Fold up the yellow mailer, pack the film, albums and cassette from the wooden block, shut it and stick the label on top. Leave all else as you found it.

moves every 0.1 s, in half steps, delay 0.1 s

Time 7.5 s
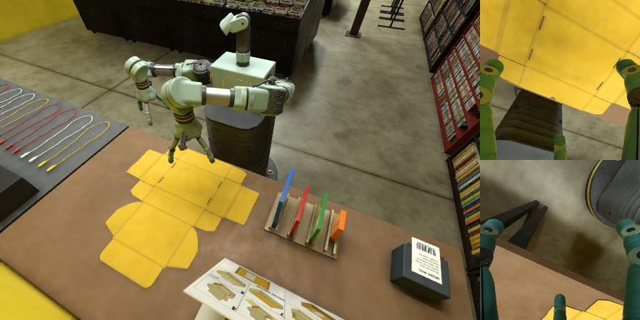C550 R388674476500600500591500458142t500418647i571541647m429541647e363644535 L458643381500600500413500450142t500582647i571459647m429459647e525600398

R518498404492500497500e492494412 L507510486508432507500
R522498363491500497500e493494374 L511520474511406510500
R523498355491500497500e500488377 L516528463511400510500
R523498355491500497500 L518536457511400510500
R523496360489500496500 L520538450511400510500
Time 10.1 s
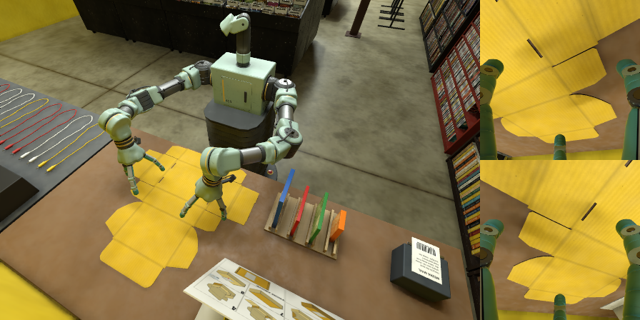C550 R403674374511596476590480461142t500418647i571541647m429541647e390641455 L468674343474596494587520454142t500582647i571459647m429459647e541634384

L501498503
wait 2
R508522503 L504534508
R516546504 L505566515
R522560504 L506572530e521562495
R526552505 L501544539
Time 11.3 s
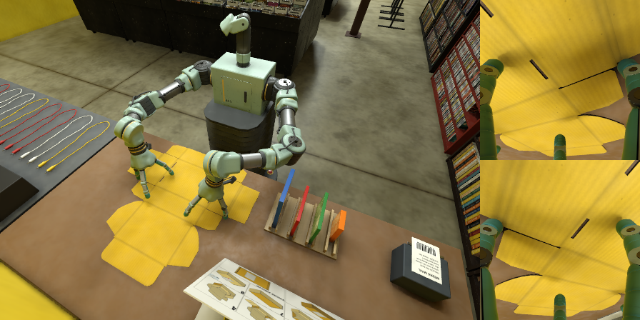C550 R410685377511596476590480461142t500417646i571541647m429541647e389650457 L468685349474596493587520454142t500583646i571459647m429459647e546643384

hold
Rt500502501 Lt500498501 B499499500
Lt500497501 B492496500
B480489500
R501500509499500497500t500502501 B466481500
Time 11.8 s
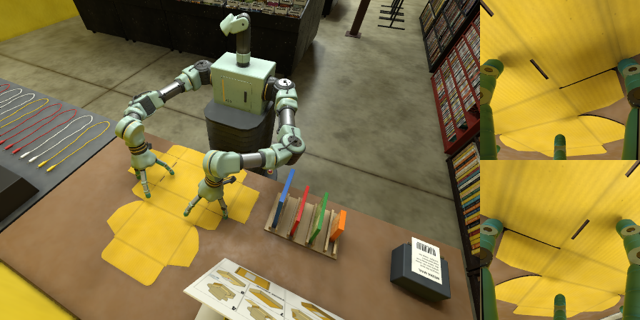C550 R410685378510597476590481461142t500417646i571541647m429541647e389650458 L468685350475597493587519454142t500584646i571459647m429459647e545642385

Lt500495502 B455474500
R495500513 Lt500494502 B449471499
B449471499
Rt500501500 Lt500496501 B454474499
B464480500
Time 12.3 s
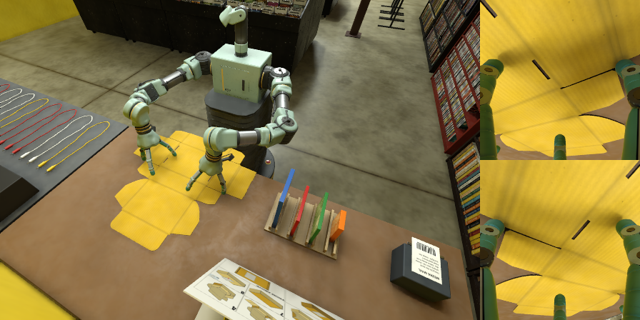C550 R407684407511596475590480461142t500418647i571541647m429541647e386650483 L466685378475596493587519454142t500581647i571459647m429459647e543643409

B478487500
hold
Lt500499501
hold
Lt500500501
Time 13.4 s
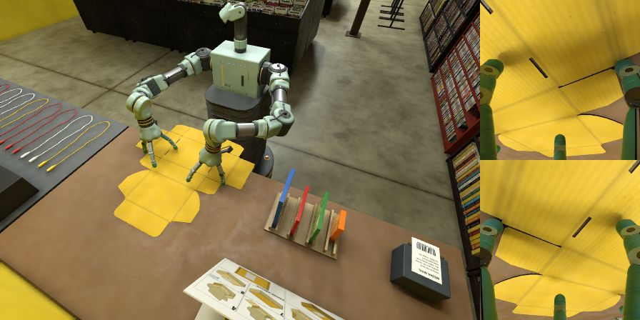C550 R407685415510596476590480461142t500417646i571541647m429541647e386650494 L465685386475597493587519454142t500581647i571459647m429459647e542642421

Lt500501500
hold
R499488502500500500500 L503488499500500500500
R494462500 L505464493
R502446507499498504500t500508501i494497500m506497500 L500446500507494498500t500493500i494503500m506503500
R531452537496496516500t500512500i490494500m510494500 L488454532523482496500t500488500i489506500m511506500
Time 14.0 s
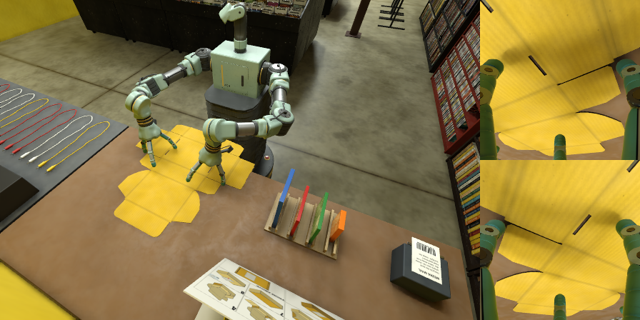C550 R406682414510597476590481461142t500420647i571541647m429541647e386648494 L465682385475597493587519454142t500582647i571459647m429459647e541641421

R568472570494492530500i490494500m510494500e481474518 L474476565539470491500t500489500i490506500m510506500
R594488592493490538500t500508499i491495499m509495499e482468519 L461496584547466487500t500491500i491506500m509506500
R605494602493488542500t500505499i491495499m509495499e496450505 L455504588548466485500t500494500i491506500m509506500
R612494607494486545500t500504500i490495500m510495500e515430488 L456510575541476487500t500494500i490506500m510506500
R614494607494486545500t500505500i490494500m511494500e538410471 L459514562531486490500t500495500i490505500m510505500
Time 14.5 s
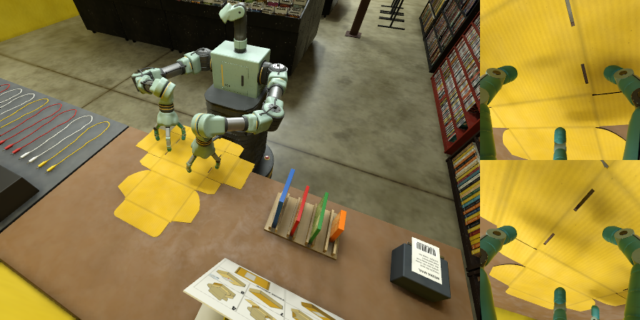C550 R422677430489595471595502468113t500434647i555532646m445532646e383640497 L458679400482597517596522480114t500566647i556468647m444468647e531637423

R616494608494486545500t500507500i490494500m511494500e563396457 L462516546522494491500t500494500i490505500m510505500
R612496607494486545500t500508500i496497500m504497500e593388444 L464514540515498493500t500493500i490505500m510505500
R605506602494488545500t500508500i496497500m504497500e614408433 L466512536513500494500t500492500i490506500m510506500
R593522589494488540500t500508500e630440428 L468512535513500494500t500491500i490506500m510506500
R564552559495492530500t500499500i495497500m505497500 L478508526t500491500i490506500m510506500
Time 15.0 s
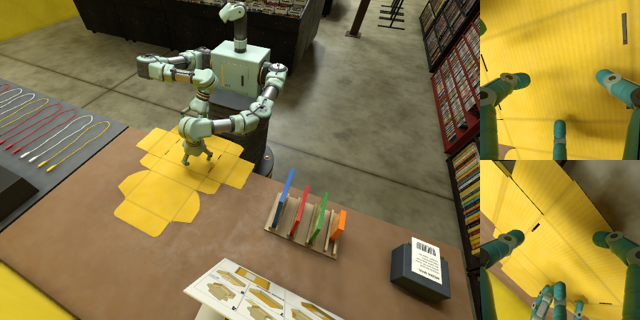C550 R445677453461585464592532476091t500444647i546526647m455526647e397618488 L450682410487594532598518487085t500556647i541476647m459476647e519638426

R533576527498494518500t500509499i482490497m518490497 L488506515505500498500t500491500i489506500m511506500
R509566505499498508500t500503500i499500500m501500500 L498514506t500491500i489506500m511506500
R499536497499498502500m497502500 L499528502t500488500i489506500m511506500
R488504474 L501538503t500488500i489507500m511507500
R475488451 L503540503t500487500i489507500m511507500
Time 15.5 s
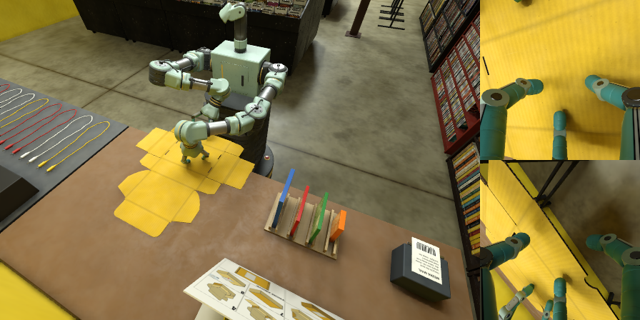C550 R451689457453579460588542479080t500450647i541523646m460523646e413620478 L447686412488593535598517488052t500541647i526485647m474485647e515640427

R472466447501502496500e467472526 L501540504t500487500i489507500m511507500
R475444463503502492500e467456533 Lt500488500i490506499m510506499
R478430473505504487500 Lt500489500i494503499m506503499
R477428470507506481500 Lt500490501i496502500m504503500
R469436457510510478500 Lt500492502i498501500
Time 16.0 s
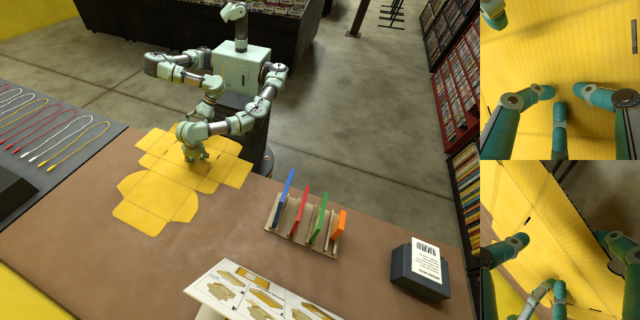C550 R446679449456582463590539478087t500450647i548526647m457525646e406615483 L449687412490593534598515488020t500525645i513493647m488492646e514641428

R465446445511512474500i494499500 Lt500493502
R459464436514514473500i491499500 Lt500493502
R457482431515514471500i489499500 Lt500497499i487507493m510507494
R454500428514514473500i487498500 Lt500488493i475515482m521514484
R453516430511514474500i485498500 Lt500484489i470517475m526517477
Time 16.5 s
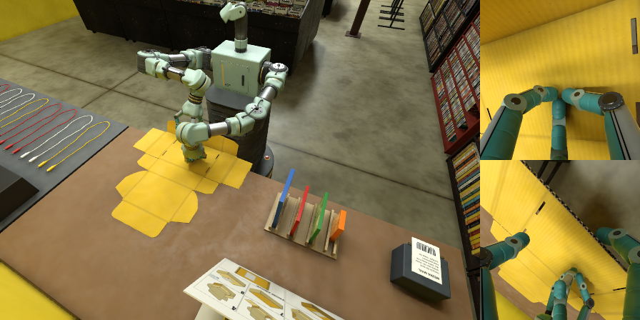C550 R438671437470592476593524473089t500450647i551526647m457525646e398615489 L448688412489593534598516488000t500510642i508496645m495496643e514642427

R458530434511514476500i485498499 Lt500489494i476512480m521513483
R463542444509512480500i485498499 Lt500490495i476511481m520512484
R476538461507508488500i488499500 Lt500490495i476511480m521512483
R486524480i490499500 Li475511480
Lt500489495
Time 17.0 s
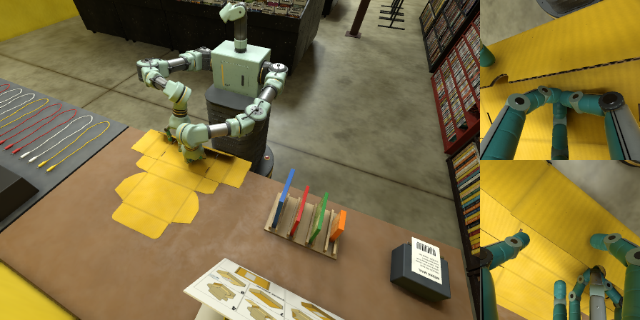C550 R431678425483598486594511467083t500450647i542525646m457525646e396623487 L448689412488593535598517488000t500508640i506499643m497498641e515643427

hold
hold
R498484529491492512500t500505500i493496501m504497501 L501518504
R497468561482484519500t500509500i491495501m508495501 L501522504t500490495i476511480
R484478592477494511500t500503500i496496500m504497500 Lt500491495i476511481m520512484
R466506605475510493500t500504499i494495499m507496499 Lt500491496
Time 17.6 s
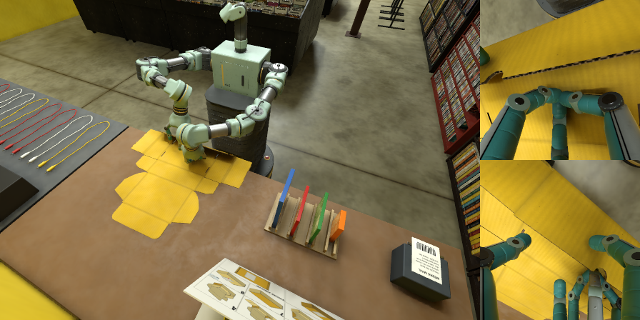C550 R431675429480596482594514470076t500454647i539525647m460523647e393621490 L448689412488593535598517488000t500507640i506499643m497497641e515643427

R443530598480520480500t500506499i492494498m508495498 Lt500492496i477511482m519512485
R429534585484518479500t500507499
R417530565492512487500t500507499i492495499m507496499
R409522552t500507499i492495499m508496499 Lt500491496
R404518542t500500501i503501502m497502502 Li476511481m520512484
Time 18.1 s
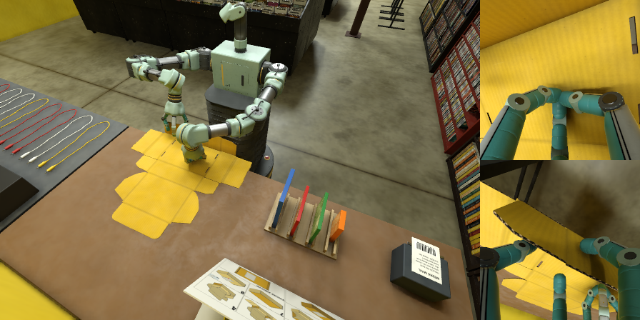C550 R419679448486594469592501461056t500462646i530518645m470517645e374630510 L448689412488593535598517488000t500507639i507499643m497497641e515643427

R407514534500500500500t500501501i503501501m497502501 Lt500490495i475511480
R430510517499498497500i503502501
R457502495498498495500m499501500
R480496478498498493500
R487494472497500490500
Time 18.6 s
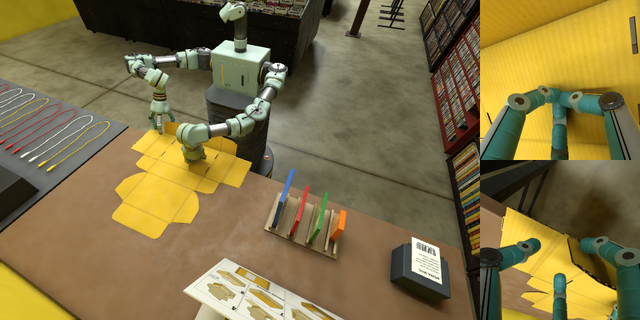C550 R402682454488594468592498461055t500465646i531518646m469518646e365635527 L448689412488593535598517488000t500507639i507499643m497497641e515643427

R489494472497500490500
R488494474497498490500
R492494482i498499500
Lm521513483
Ri497499500
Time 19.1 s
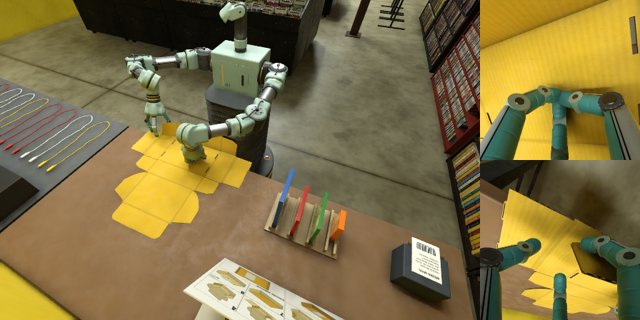C550 R399681448495594466592491462056t500465646i533518647m469518646e365636527 L448689412488593535598517488000t500507639i507499643m497497641e515643427

Ri496499500
hold
hold
hold
R501500498
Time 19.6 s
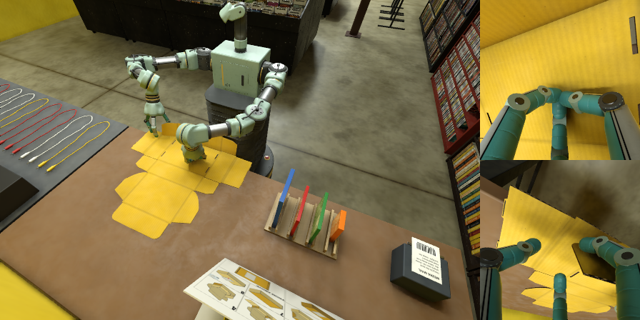C550 R399681448495594466592491462055t500465646i531517647m469518646e365636527 L448689412488593535598517488000t500507639i507499643m497497641e515643427

Ri497500499
hold
hold
Ri497500500
R502498494501500496500
R508494471506498483500
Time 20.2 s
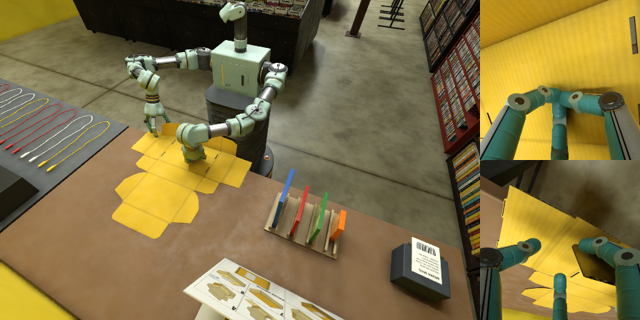C550 R399681448495594466592491462055t500465646i530517646m469518646e365636526 L448689412488593535598517488000t500507639i507499643m497497641e515643427

R516490444514496467500i498501500
R530486428527494461500i499501500
R546486432534494464500
R563484449530494475500i500502500
R576488468523496485500
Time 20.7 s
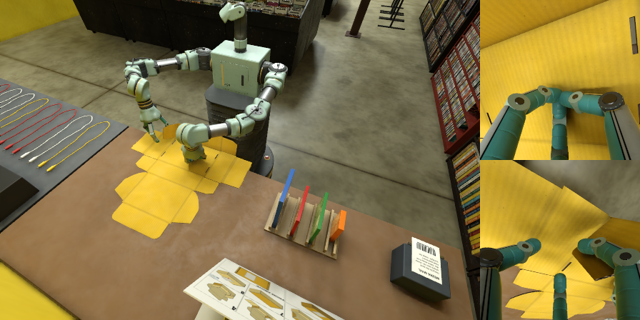C550 R404680438516597480590478463054t500465646i529517647m469518646e371636514 L448689412488593535598517488000t500507639i507499643m497497641e515643427

R582494491513498494500i501502500
R582504508
R578516524
R569522532i502502500
R546518525
